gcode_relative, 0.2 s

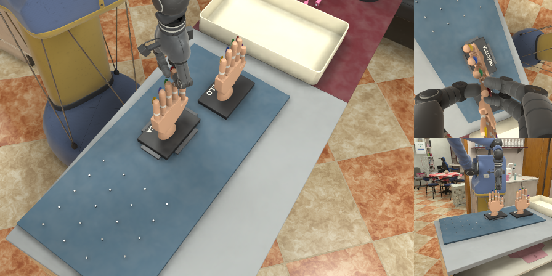R 658 -3 244, -1 3 -100, -98 18 2, 3, tips 0 -15 158, 15 10 159, -15 12 160. Camera 1225 -415 1101, -37 36 -85, 63 78 6

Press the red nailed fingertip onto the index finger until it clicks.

G91 G1 X1.9 Y-0.6 Z-9.8 A1.4 B0.4 C0.9 S0.0
